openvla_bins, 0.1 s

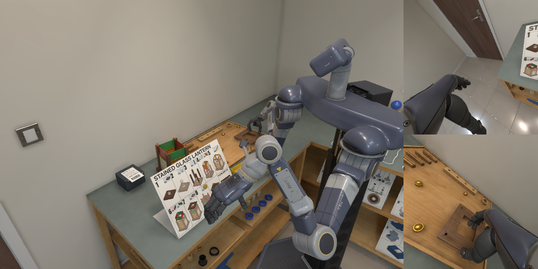R 356 -19 1770, 4 87 49, -71 -32 63, 52, tips 15 13 125, 24 80 125, 7 80 125, -10 40 66, -21 39 59. L 75 231 802, 5 87 49, 96 -17 20, 96, tips 15 12 123, 21 -106 124, 4 -106 125, -13 -107 122, -28 -104 102. Base. Camera 963, -4 -87 -49

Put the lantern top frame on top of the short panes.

130 129 131 128 128 128 138 128 128 128 128 128 128 128 128 128 128 128 128 128 128 128 128 128 128 128 128 128 255 128 128 128 128 128 128 128 128 128 128 128 128 128 128 128 128 128 128
